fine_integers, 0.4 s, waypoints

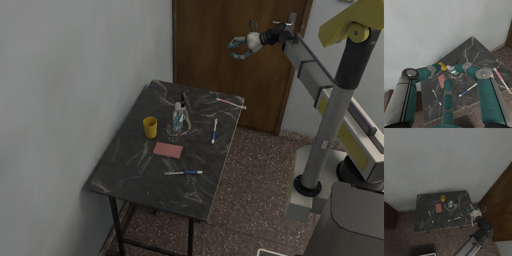R 696 575 488, 1 86 -51, 38 -48 -79, 33, tips 0 -25 147, 21 12 146, -21 12 146. Camera -920 336 1533, 69 18 -70, 28 -96 3
69601,57492,48807,-20820,-4062,-2496,3295,0,-2476,14698,2121,1199,14641,-2115,1196,14642

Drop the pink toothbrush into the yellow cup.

86006,57102,51078,-20036,1511,-1119,3341,0,-2473,14702,2141,1279,14640,-2135,1276,14641
